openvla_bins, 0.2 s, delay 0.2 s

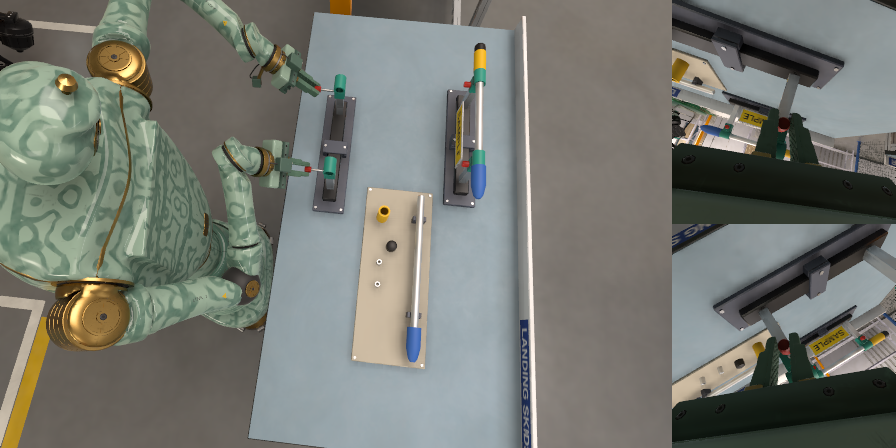R -83 -142 1013, 68 1 73, 10 -99 -8, 14. L -59 -372 1081, 73 33 59, 11 -92 38, 14. Base. Camera 1933, 0 -28 -96

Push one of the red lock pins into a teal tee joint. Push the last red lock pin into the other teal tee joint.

132 128 128 128 128 128 0 131 129 128 128 128 128 0 128 128 128
